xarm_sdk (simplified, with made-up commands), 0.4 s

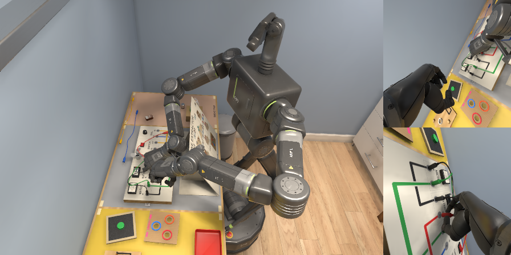R 491 -44 44, 16 -42 -89, 97 25 6, 1, tips 17 35 106, 19 57 109, 7 45 63, -10 43 56, -22 42 51. L 486 196 250, 19 8 -98, -65 76 -7, 9, tips 18 -30 106, 18 -64 108, 6 -44 74, -10 -40 66, -21 -39 59. Base. Camera 599 761 1118, -26 -66 -70, -94 33 4
right.set_servo_cartesian([490.6, -43.6, 44.0, 176.2, 26.4, 102.6])
right.set_gripper_position(12)
right.move_thumb(16.7, 34.7, 105.8)
right.move_index(19.0, 57.0, 108.6)
right.move_middle(6.7, 45.2, 62.8)
right.move_ring(-10.4, 42.9, 56.4)
right.move_little(-22.0, 41.9, 51.2)
left.set_servo_cartesian([486.3, 196.1, 250.2, -176.2, 11.1, -138.8])
left.set_gripper_position(81)
left.move_thumb(17.8, -29.8, 106.0)
left.move_index(17.6, -64.4, 107.6)
left.move_middle(6.1, -43.5, 74.4)
left.move_ring(-9.8, -40.0, 66.0)
left.move_little(-21.4, -39.0, 59.5)
base.move(0.0, 0.0, 0.0)

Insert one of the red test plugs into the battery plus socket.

right.set_servo_cartesian([489.3, -43.1, 39.3, 176.3, 26.4, 102.7])
right.set_gripper_position(0)
right.move_thumb(18.4, 42.7, 101.5)
right.move_index(20.4, 47.6, 103.1)
right.move_middle(6.6, 45.3, 62.9)
right.move_ring(-10.4, 43.0, 56.1)
right.move_little(-21.5, 42.0, 51.4)
left.set_servo_cartesian([486.6, 196.2, 250.0, -176.2, 11.1, -138.8])
left.set_gripper_position(83)
left.move_thumb(17.7, -29.3, 106.3)
left.move_index(17.4, -64.3, 107.6)
left.move_middle(6.0, -43.5, 75.2)
left.move_ring(-9.8, -39.7, 65.9)
left.move_little(-21.2, -39.0, 59.5)
base.move(0.0, -0.2, 0.0)
